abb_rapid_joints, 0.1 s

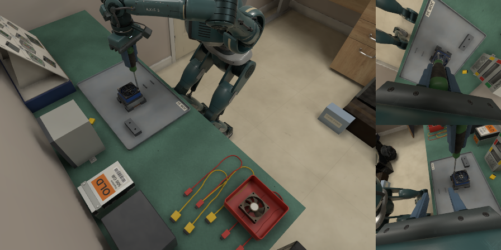R joints 112 52 -89 107 -46 66 -36, 415 -80 231, 0 71 -71, 100 0 1, 48. L joints 132 13 -118 72 132 -89 155, 499 69 225, 2 -1 -100, 96 28 1, 29. Torso joints 248. Base. Camera 774 722 778, -37 -44 -82, -76 65 -1
T_ROB_R: MoveAbsJ [112.1,52.0,-88.9,106.7,-46.3,65.6,-35.8], vmax, fine, tool0;
T_ROB_R: g_MoveTo 48.4;
T_ROB_L: MoveAbsJ [131.6,13.5,-117.8,71.9,132.3,-89.2,154.5], vmax, fine, tool0;
T_ROB_L: g_MoveTo 28.9;
Set_torso [248.0];
Set_base [0.0,0.0,0.0];

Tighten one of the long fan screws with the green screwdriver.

T_ROB_R: MoveAbsJ [112.0,51.9,-88.9,106.6,-46.4,65.5,-35.9], vmax, fine, tool0;
T_ROB_L: MoveAbsJ [129.9,14.3,-115.8,72.2,130.7,-89.7,142.0], vmax, fine, tool0;
T_ROB_L: g_MoveTo 0.3;
Set_base [0.0,0.1,0.0];
